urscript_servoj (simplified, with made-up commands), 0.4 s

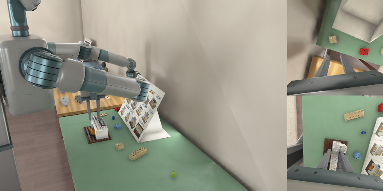R joints 69 0 -92 111 -111 95 35, 387 121 83, 0 0 -100, 97 -25 0, 37. L joints 84 28 -109 50 100 -70 -54, 774 331 52, 0 0 -100, -97 -26 0, 43. Torso joints 723. Base. Camera -116 -1091 675, 54 77 -34, 82 -58 0
right: servoj([1.2057, -0.0017, -1.6113, 1.9356, -1.9346, 1.6663, 0.6127])
right: rq_move(180)
left: servoj([1.4598, 0.4890, -1.8948, 0.8665, 1.7448, -1.2141, -0.9486])
left: rq_move(169)
set_torso([0.723])
set_base([0.000, 0.000, 0.0000])

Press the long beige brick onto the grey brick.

right: servoj([1.2283, 0.0369, -1.5756, 1.9879, -1.8987, 1.6945, 0.6691])
left: servoj([1.4591, 0.4880, -1.8949, 0.8653, 1.7447, -1.2139, -0.9484])
set_base([0.000, 0.000, 0.0003])
